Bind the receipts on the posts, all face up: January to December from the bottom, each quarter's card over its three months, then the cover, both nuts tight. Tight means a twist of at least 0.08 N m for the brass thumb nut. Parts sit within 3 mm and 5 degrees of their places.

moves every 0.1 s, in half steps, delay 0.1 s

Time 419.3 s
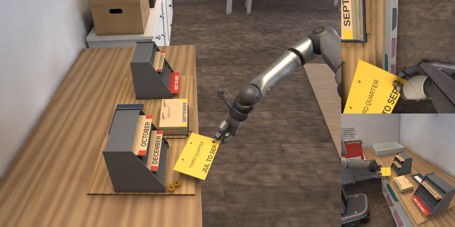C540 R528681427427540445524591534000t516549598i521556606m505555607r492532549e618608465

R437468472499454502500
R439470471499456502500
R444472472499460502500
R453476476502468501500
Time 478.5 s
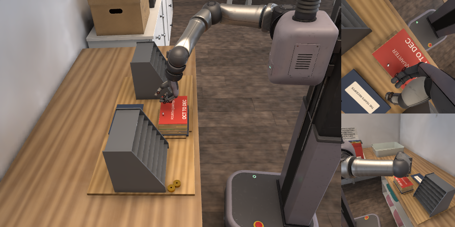C540 R478666476421562504561579498018t513524605i520554605m505554605r492534555e536607534

R393562504497500473500
R423578504498500476500
R449580503500500480500
R472568502501500486500
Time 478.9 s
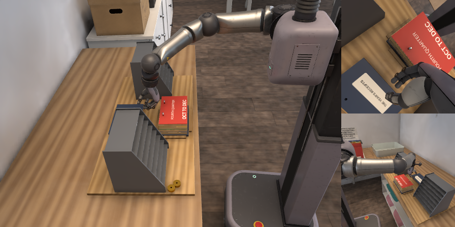C540 R461676477431573503572569497018t513524605i520554605m505554605r492534555e531612519

R484552501500500490500
R493532500
hold
hold
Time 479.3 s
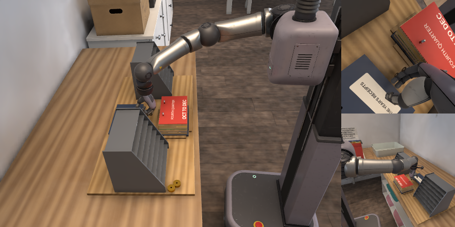C540 R459685477436577503576564497018t513524605i520554605m505554605r492534555e530618509

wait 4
R503498500
hold
hold
hold
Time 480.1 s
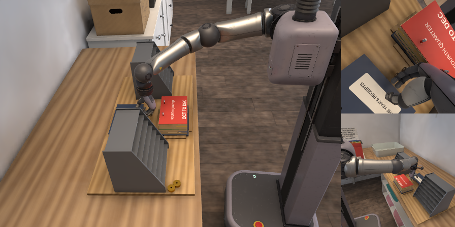C540 R459685477436576503576564496018t513524605i520554605m505554605r492534555e530618509

R502514501
R502530501
R502538501501498498500
R500534500
R497522498
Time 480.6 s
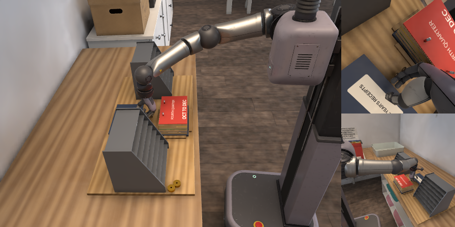C540 R459688477436577503577564497018t513524605i520554605m505554605r492534555e531620508

R493512500
R488506499
R486502499
R488500499
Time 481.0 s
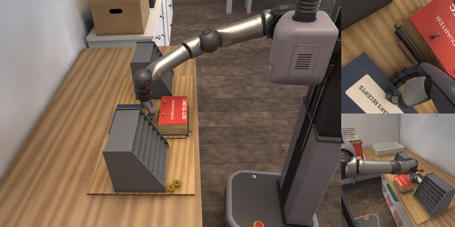C540 R457692477436577502577564497018t513524605i520554605m505554605r492534555e531622504

hold
R498498499
Rm500501501
hold
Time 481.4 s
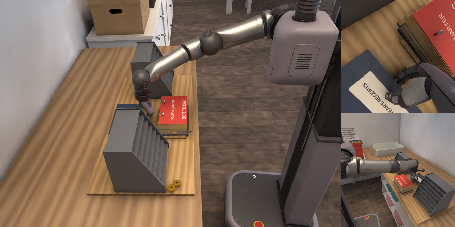C540 R456692477436577502577564497018t513524605i520554605m506554605r492534555e531623500

hold
Rt500506500i500495500m500495500
Rm500494500
Rt500506500i500495500m500494500
Rt500500499i499500500m500494500
Rt500504499i499498499m500498499
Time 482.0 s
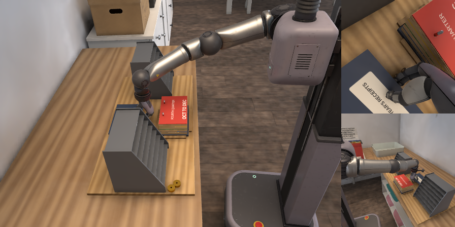C540 R456692477436577502577564497011t512526605i520552606m506550606r492534555e531623500

Rt501513496i499494498m499496497r500500499
Rt502521493i499490497m499493496r500500498
Rt503525490i498488496m499490495r500500497
Rm499489494
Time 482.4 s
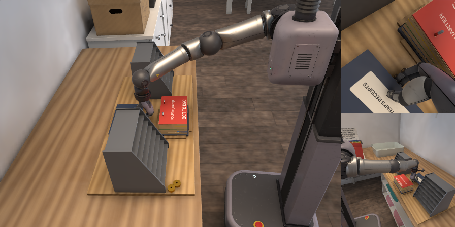C540 R456692477436577502577564497008t512528605i520551605m505548605r492534554e531623500

R503500500500500500500t503522491r500500498
R503498500500500503500r500500498
R503494500501500506500i499488496r500500498
R504488498502500511500
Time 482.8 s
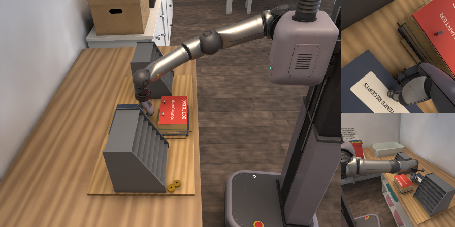C540 R456692477435576502576565497007t512529604i519550605m504548605r492534551e531623501

R506482499501500516500r500500498
R508476499501500523500
R511470498502500528500
R514460498501500536500i498492497r500501499e510476579
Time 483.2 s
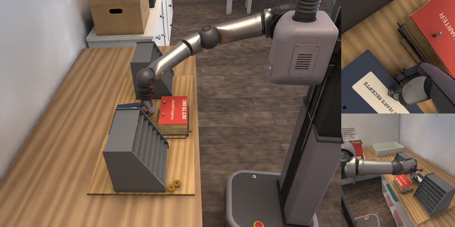C540 R456689477428569503569572498002t512532604i520547604m504547605r492534549e531621509

R518450498501500543500
R521442498500500547500
R527440497501500550500t502518492i499492497m501490495r500501499
R532438496501500550500
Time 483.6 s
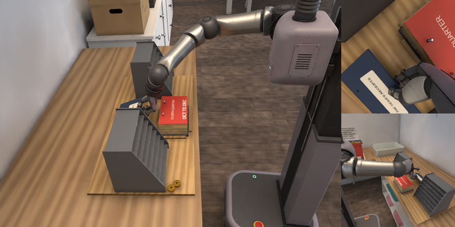C540 R458681477414551504551586498000t513533603i519546604m504545604r492535548e532616521

R541440495503500551500
R553442494502500548500t501519492m498493497r499501499
R575446492502500546500
R595458492501500540500
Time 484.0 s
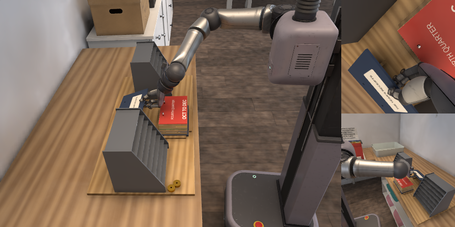C540 R464671477403526504526597499000t513532604i520545604m505545603r491536547e535611531

R610470491501500530500e524508545
R619484492500500520500
R623494493501500513500
R621502493
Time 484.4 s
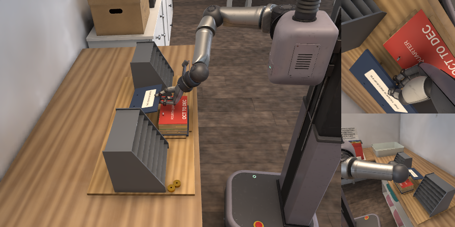C540 R481666477401510504510599499000t513533604i520545604m504545604r491536547e538612538

R613506493
R601508494
R586510493t500520491i498493497
R571512494500500500500
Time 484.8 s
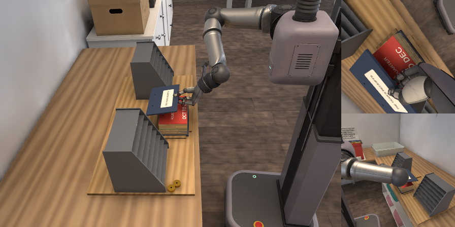C540 R498667476400508504508600499000t513533604i520545604m504545604r491536547e540615540

R555512495
R538510495
R521506498
hold
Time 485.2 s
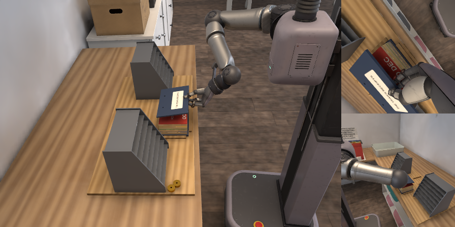C540 R507669476400508504508600499000t512533604i520545604m504545604r491536547e541617540

hold
R501500498
R501500498
hold
hold
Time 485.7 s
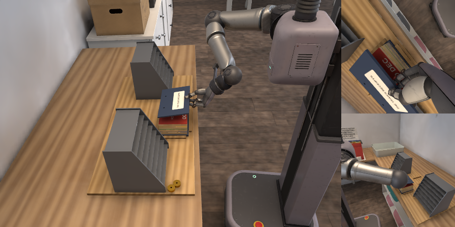C540 R508669476400508504508600499000t512533604i520545604m504545604r491536547e541618540

R501500498
hold
hold
R500500497m500493497r500498501
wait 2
R501500498r501498501
hold
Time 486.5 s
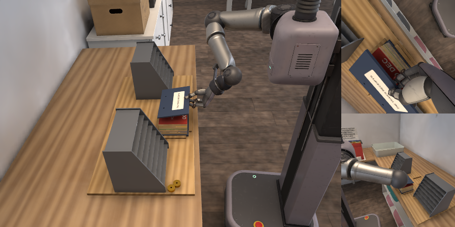C540 R507670475400508504508600499000t512533604i520545604m504545604r491533548e541618539

Rr501498501
hold
hold
R501498498
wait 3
R496514499504496505500
R490526500507494510500
R490530500507494510500
R493522500
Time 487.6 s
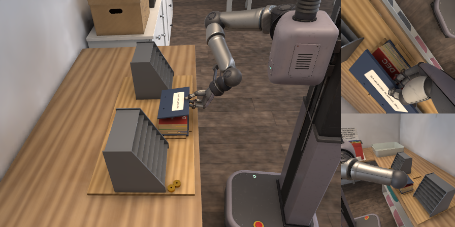C540 R507671476400506503506600501000t512533604i520545604m504545604r492532549e541619539

R497514498
R500510497
R500510497501500496500
R501508498500500493500
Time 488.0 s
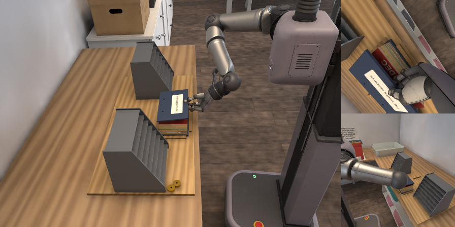C540 R506674476400503502503600503000t512533604i520545604m504545604r492532549e540621538

Rm500496498
hold
hold
hold
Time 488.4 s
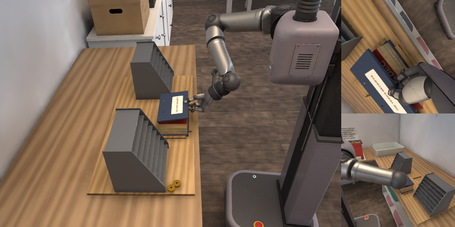C540 R506675475400506501506600503000t512532604i519545604m504544603r492532549e540620538

hold
Rm500498499
hold
R498502499503500500500
R500502497508500503500
R500500497512500504500
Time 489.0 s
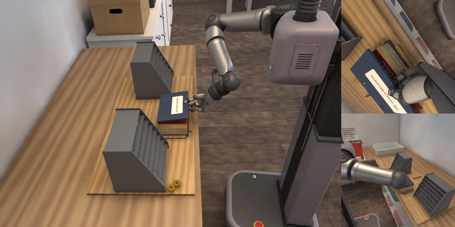C540 R506675475400506501506600503000t512532604i519545604m504544603r492532549e540620538

R500502497512500501500
R500504497508500496500
hold
hold
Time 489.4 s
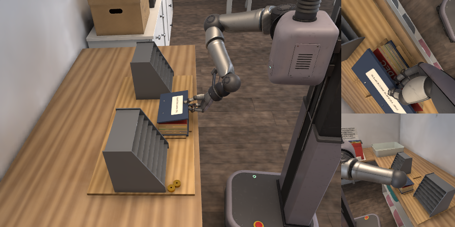C540 R506675475400506501506600508000t513532604i520545604m504543603r492532549e539620536

R500502500
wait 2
R507502500500502500500t500514494i499495498m500499499
R516500499500502497500t500503499i500499500m500499500
R521486498497502488500t500499500i500501500m500501500
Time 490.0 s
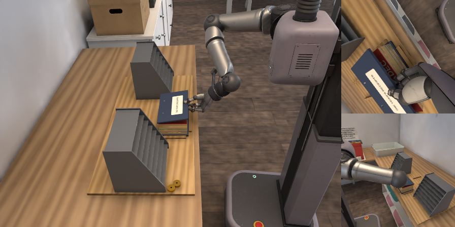C540 R506675475400507502507599508000t512532604i520545604m504543603r492532549e539620536

R524470498495502476500t500498500i500502500m500503500
R515448496491502461500t500497500i500503500m500503500
R502436497489498450500t500495500i500506500m500506500r500500501
R491434491492484440500t500487500i500514501m500514501r500501504
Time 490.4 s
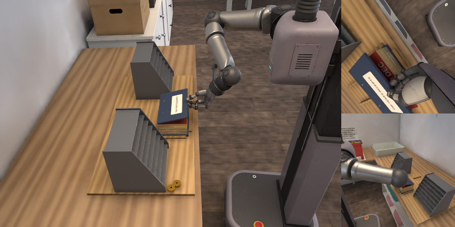C540 R509671475402521503521598505007t512529604i520549605m504547604r492532549e540618538

R483440486494468437500i500514501m501514501
R478450479499452440500i500512500m501512500r500501504
R475460477504442444500m501505500r500501503
R473472476509436447500i500501500m500501500
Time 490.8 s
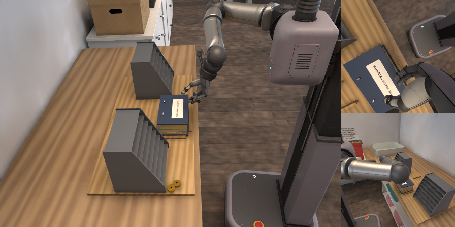C540 R507663473416552487551585511034t512517604i520564605m505563605r492533553e542607544

R476478475514432453500i500498500m500499500e485482479
R478484476518428458500
R482486477520426462500
R482488480523424468500
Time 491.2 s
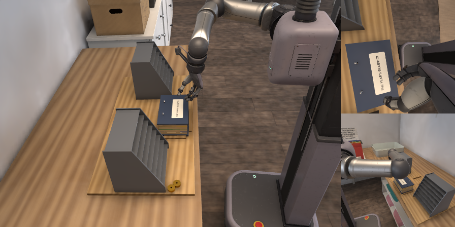C540 R504661469441573465562569538034t512516604i520563605m505563605r492534555e541603542

R485490479525424472500
R487490481526422477500
R490492483527422480500r500500501
R492494484529420484500
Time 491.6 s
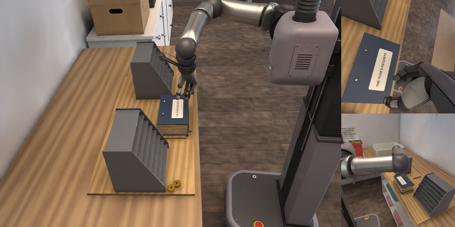C540 R502659466470585457549552570034t512516604i520563605m505563605r492534555e536600533

R492494484529420487500
R493494483529420491500
R493494483529422494500
R497496483528422498500e488486455
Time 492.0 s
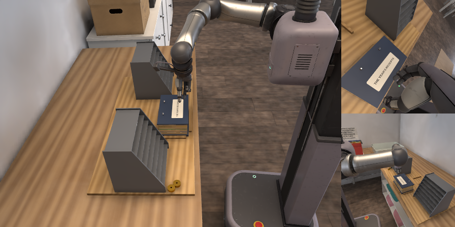C540 R502659463494593463516537591034t512516604i520563605m505563605r492534556e533597524

R496496485530420502500e490488459
R499496484529420504500e495482466
R499496484529420508500e496478468
R500496483527422510500e499476474
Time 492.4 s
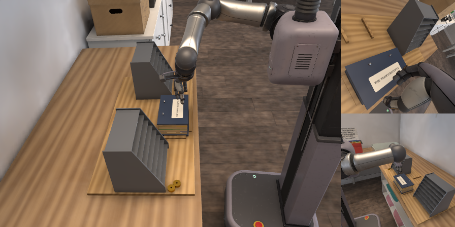C540 R501659462506598479475522594034t512516604i520563605m505563605r492534556e531595517

R500496483525424513500
R501496486522432514500
R501496488518440513500
R501498491512454511500
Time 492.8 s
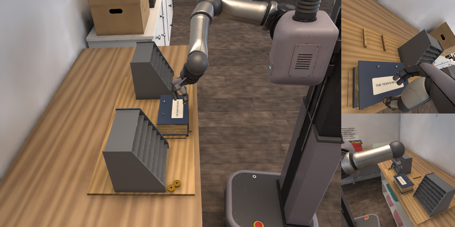C540 R501658460504600495438507578034t512516604i520563605m505563605r492534556e531591514

R503498492509466509500
R504498495505478506500
R502498497
R501498498502496501500
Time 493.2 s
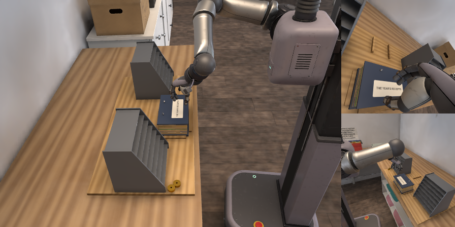C540 R501658459500600500424500565034t512516604i520563605m505563605r492534556e532589514

hold
hold
hold
hold
B500503500
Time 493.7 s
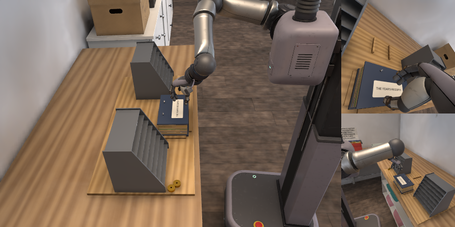C540 R501658459500600500424500564034t512516604i520563605m505563605r492534556e532588514

B500512500
R501500498 B501525500
B502538500
B503548500
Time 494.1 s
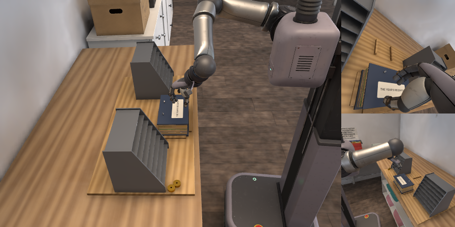C540 R500658453500600500424500565034t512516604i520563605m505563605r492534556e531588509

B503557501
B504563501
B504566500
B504566500
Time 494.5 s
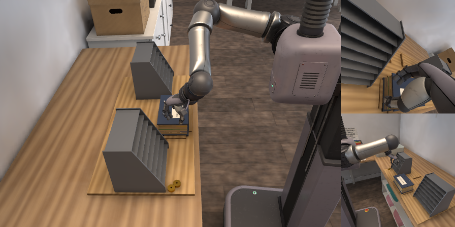C540 R495658429500600500424500564034t512516604i520563605m505563605r492534556e526589487

B503564500
B503559501
B503551501
B502541500
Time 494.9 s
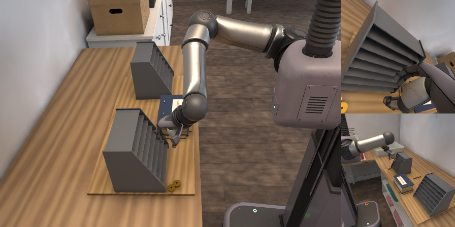C540 R490658403500600500423500564034t512516604i520563605m505563605r492534556e521588461

B502529500
B501516500
hold
hold
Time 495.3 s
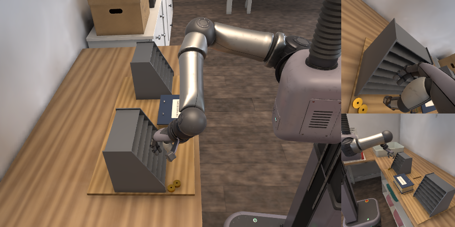C540 R488658392500600501423500564034t512516604i520563605m505563605r492534556e518588448

hold
hold
hold
R504502495500508500500
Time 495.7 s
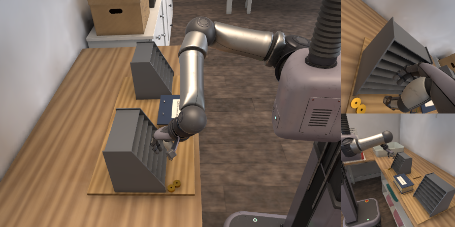C540 R488658393500600500423500564034t512516604i520563605m505563605r492534556e518588448

R507504493500516500500
R513510492500526500500
R517516493500536500500
R525526496500548500500
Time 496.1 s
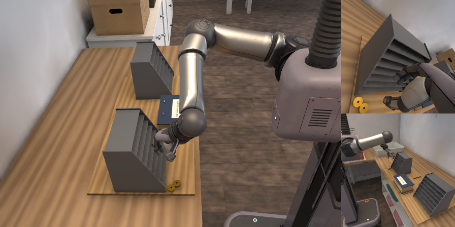C540 R489659392500600500429500571034t512516604i520563605m505563605r492534556e518589446

R530538497500556500500e493516458
R528562498500556500500e492524453
R526584499500548500500e491542454
R518596498500534500500e491556464
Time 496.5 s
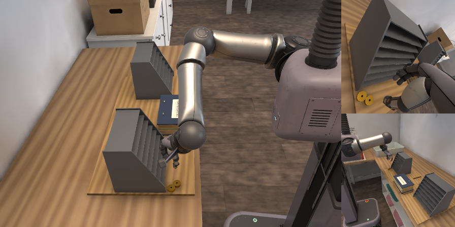C540 R492664392500600500450500586034t512516604i520563605m505563605r492534556e517592440

R511594498e493560475
R506578499
R503558500
R502534501
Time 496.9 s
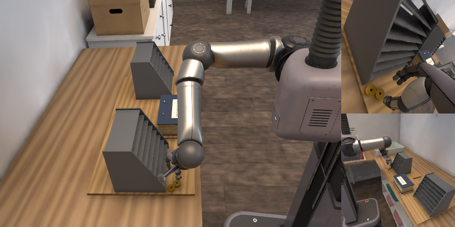C540 R495680392500600500463500593034t512516604i520563605m505563605r492534556e516601435

R501516498
hold
hold
hold
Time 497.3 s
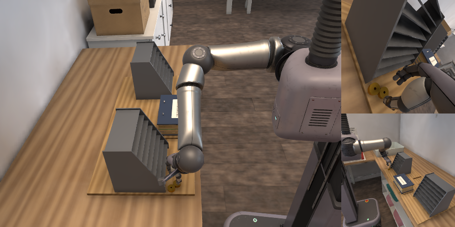C540 R495684392500600500463500593034t512516604i520563605m505563605r492534556e516604434

hold
hold
R502498501
R500498503
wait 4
R504516501
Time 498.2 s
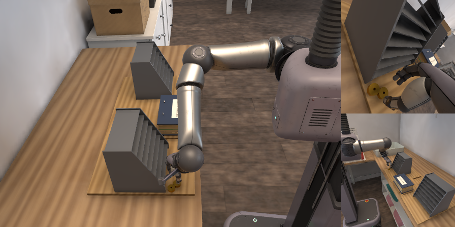C540 R495683392500600500463500593034t512516604i520563605m505563605r492534556e515604435

R506534502502500501500
R506546502
R504544501
R503538500
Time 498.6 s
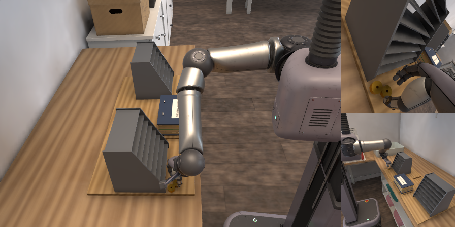C540 R495688393500600500463500593034t512516604i520563605m505563605r492534556e516606434

R503530500
R500522500
R501514498
R500508500
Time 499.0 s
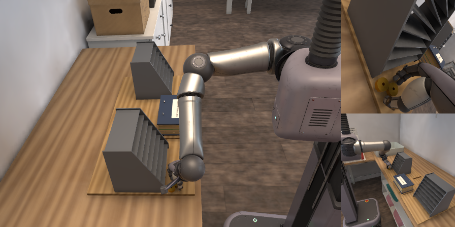C540 R495693393500600500463499593034t512516604i520563605m505563605r492534556e516609432

hold
hold
hold
Rt500504500i500496500m500496500
hold
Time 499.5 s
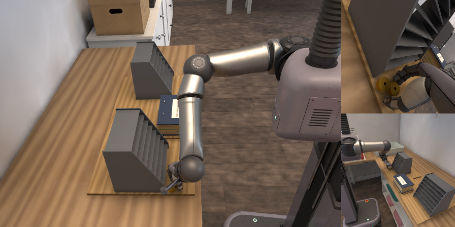C540 R495694393500600500463499593034t512516604i520563605m505563605r492534556e516610432

Rt500504500i500496500m500496500
Rt500504500i500496500m500496500
Rt500504500i500496500m500496500
Rt500504500i500496500m500496500
